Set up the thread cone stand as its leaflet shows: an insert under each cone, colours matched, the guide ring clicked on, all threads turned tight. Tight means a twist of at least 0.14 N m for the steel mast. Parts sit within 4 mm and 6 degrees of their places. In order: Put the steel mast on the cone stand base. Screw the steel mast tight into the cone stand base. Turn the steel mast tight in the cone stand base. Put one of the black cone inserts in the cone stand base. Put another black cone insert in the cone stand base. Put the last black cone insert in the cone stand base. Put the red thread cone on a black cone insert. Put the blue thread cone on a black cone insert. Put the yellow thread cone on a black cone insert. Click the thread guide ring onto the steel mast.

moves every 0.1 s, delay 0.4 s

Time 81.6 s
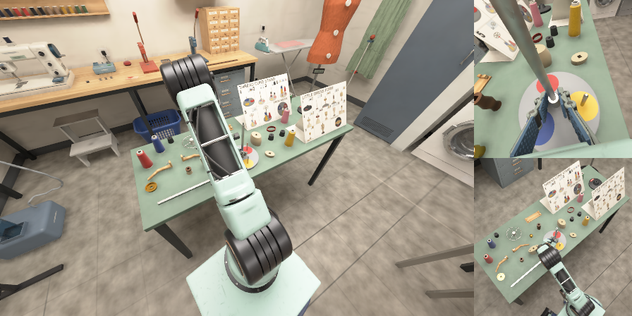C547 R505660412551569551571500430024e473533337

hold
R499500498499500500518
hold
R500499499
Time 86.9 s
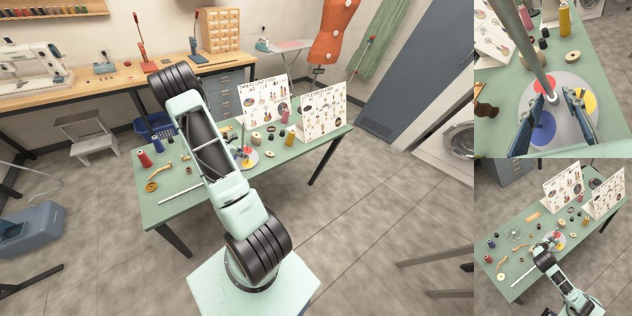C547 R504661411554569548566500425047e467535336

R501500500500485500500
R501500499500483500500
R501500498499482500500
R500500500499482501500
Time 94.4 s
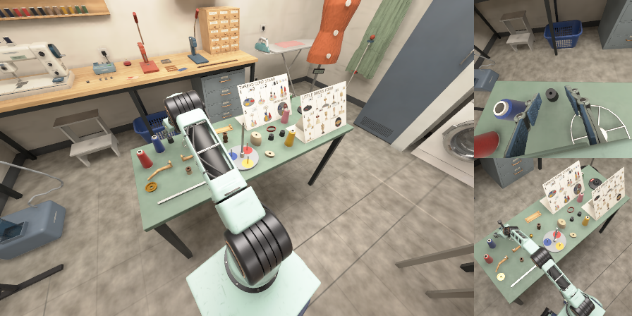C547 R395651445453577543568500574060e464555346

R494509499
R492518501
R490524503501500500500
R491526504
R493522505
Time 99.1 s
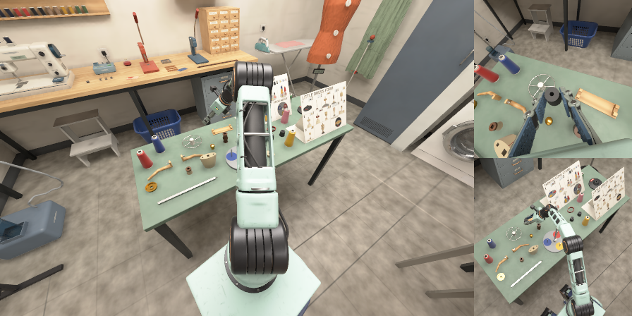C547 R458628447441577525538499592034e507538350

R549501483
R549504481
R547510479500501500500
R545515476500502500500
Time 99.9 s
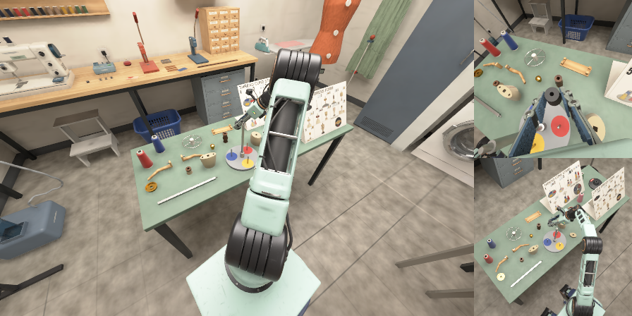C547 R502628433441578524536499593034e529531342

R501520500
R500514500
R500507500500500500500
hold
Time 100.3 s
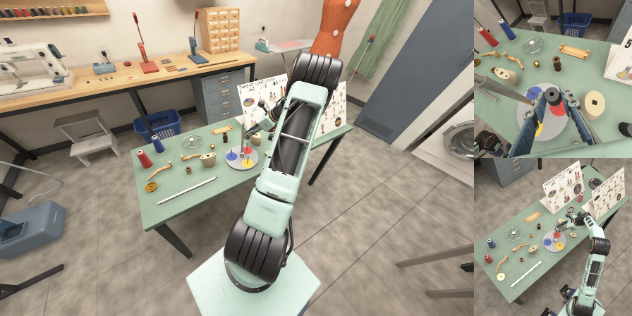C547 R513638426441576525538499593034e538532339

hold
hold
hold
R502500500
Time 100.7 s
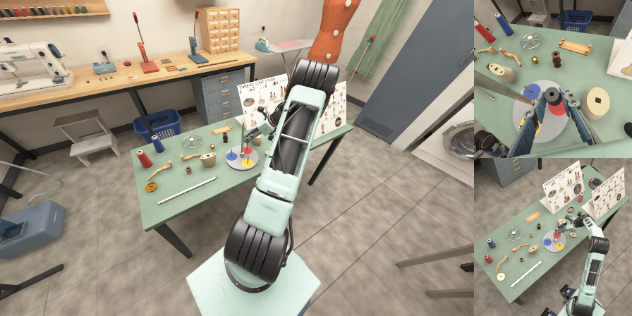C547 R514644426441577524537500593034e539535342

R503500499
R503502499
R501505500
R500509500
R500513500
R500518500
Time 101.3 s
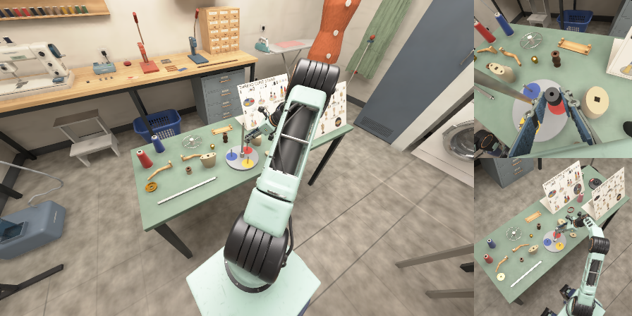C547 R514644425441577524537500593034e539535342

R500522500
R500525500
R500525500
R500522500
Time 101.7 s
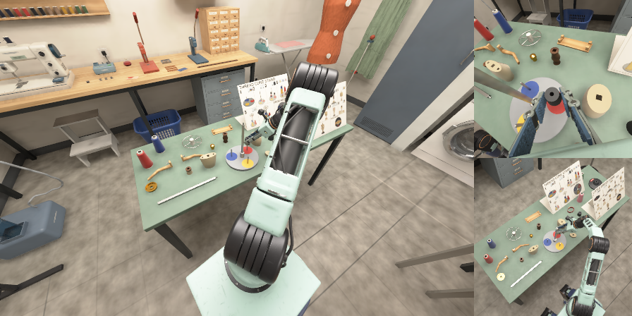C547 R515648425441577524537500593034e540537343

R500516500
R500509500
hold
hold
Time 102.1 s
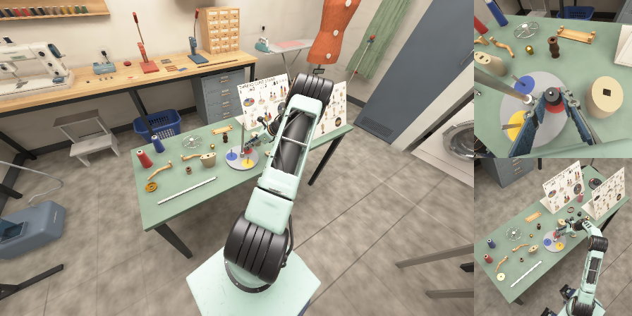C547 R514659425440577524537500593034e542544346

R500500500500500500511
hold
hold
R500500500
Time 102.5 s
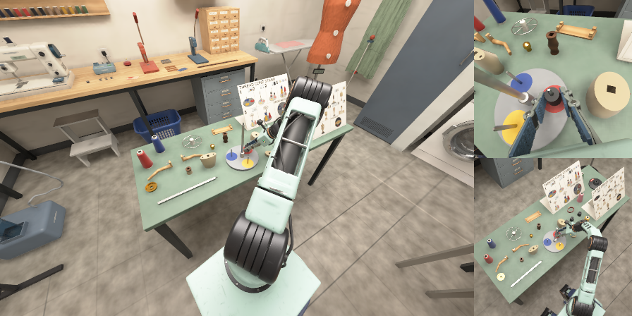C547 R515662425441577524538499593034e543546348

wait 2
R502495499
R505489498
R509481496e503488492
R513474495500500500515e504483488
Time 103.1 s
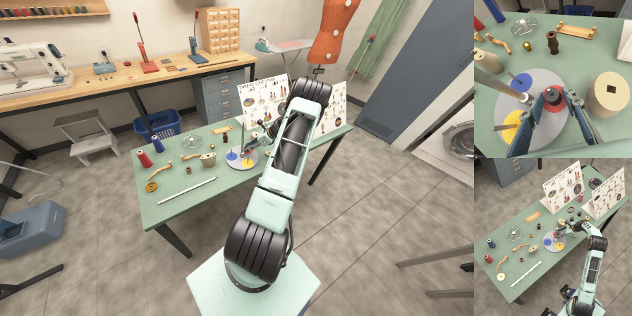C547 R515662425441577524538499593046e543546347

R518465495500503500500e503477483
R522461495500506501500
R529465502500511502500
R533473509501515503500
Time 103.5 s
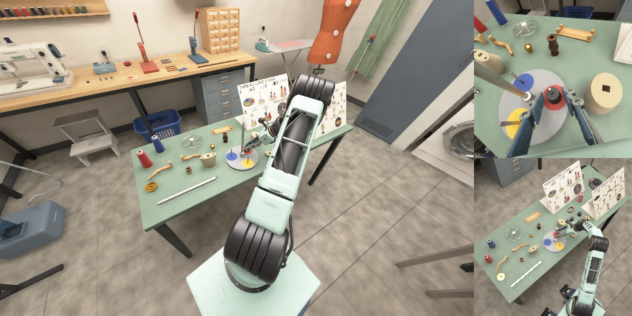C547 R517658424441577524538499593046e543543345

R534481515501516503500
R533486517501517502500
R532490518502518502500
R530495517502517501500
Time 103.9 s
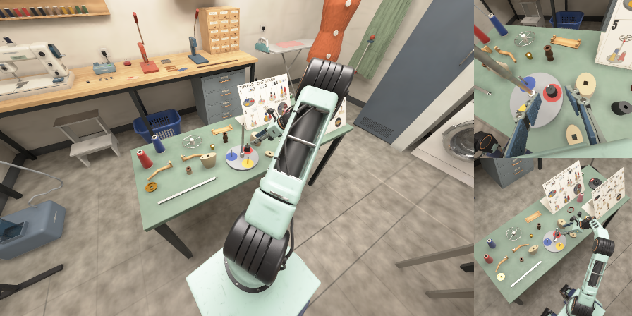C547 R527642424443576531547499588061e545533338

R528500518501518501500
R526503519501518501500
R523507519501518500500
R521511519501518500500
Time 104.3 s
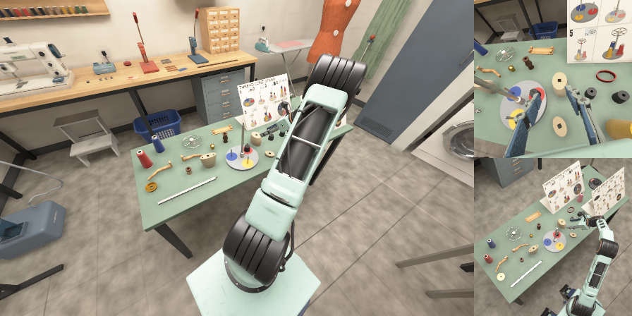C547 R541635430450573546568500574061e547531334

R516516518501517500500
R512520517501516500500e505510505
R505523515501512499500
R500524511501506499500
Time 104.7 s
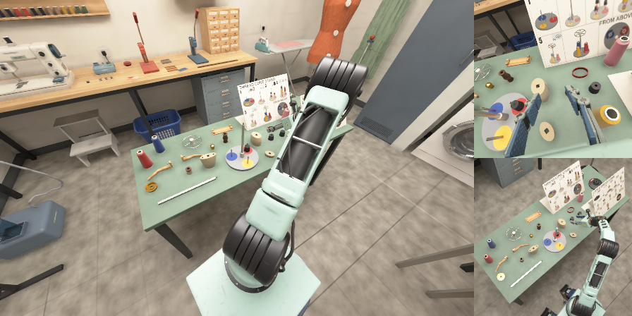C547 R554637440465572560587501550061e548534335

R497519508
R499512505
R499505502500501500500
R499502501
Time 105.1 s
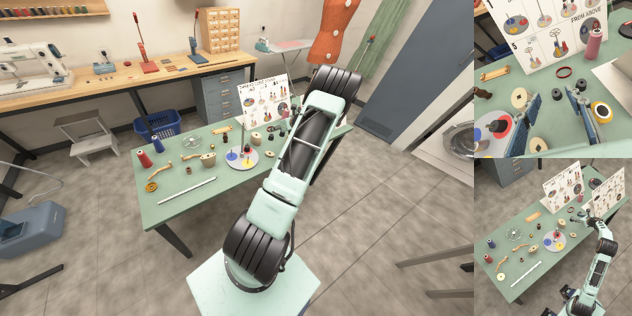C547 R558646447477571567595500532061e550539339

hold
hold
hold
R499504502
